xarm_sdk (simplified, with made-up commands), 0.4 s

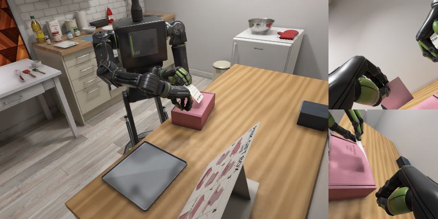R 585 25 1002, -3 24 -97, -15 96 24, 0, tips 14 40 123, 22 49 125, 4 52 124, -12 52 122, -28 53 110. L 437 109 1025, 75 47 -46, -40 -24 -89, 0, tips 15 -40 123, 21 -52 125, 5 -49 125, -13 -46 121, -28 -49 109. Base. Camera 1320 -287 1519, -80 25 -55, 34 94 -7
right.set_servo_cartesian([584.8, 25.4, 1001.5, 166.1, 0.6, -171.4])
right.set_gripper_position(0)
right.move_thumb(13.6, 40.0, 123.4)
right.move_index(21.6, 48.7, 125.1)
right.move_middle(3.8, 52.0, 124.3)
right.move_ring(-12.4, 51.5, 122.0)
right.move_little(-27.9, 53.1, 109.5)
left.set_servo_cartesian([436.6, 108.7, 1024.8, -117.7, 0.3, -57.9])
left.set_gripper_position(0)
left.move_thumb(15.3, -39.9, 123.4)
left.move_index(20.9, -51.8, 124.5)
left.move_middle(4.6, -49.5, 125.4)
left.move_ring(-12.6, -45.8, 121.1)
left.move_little(-27.5, -49.3, 109.4)
base.move(0.0, 0.0, 0.0)

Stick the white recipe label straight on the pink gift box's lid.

right.set_servo_cartesian([584.7, 25.4, 1001.5, 166.0, 0.6, -171.4])
right.move_thumb(13.6, 43.0, 122.4)
right.move_index(21.5, 50.7, 125.0)
right.move_middle(3.8, 51.3, 124.3)
right.move_ring(-12.4, 51.4, 122.0)
right.move_little(-27.8, 53.4, 109.5)
left.set_servo_cartesian([438.0, 109.0, 1023.5, -117.7, 0.3, -58.0])
left.move_thumb(14.8, -50.5, 119.4)
left.move_index(20.1, -46.8, 122.6)
left.move_middle(4.7, -44.0, 122.0)
left.move_ring(-11.9, -45.3, 120.5)
left.move_little(-27.6, -49.6, 109.4)
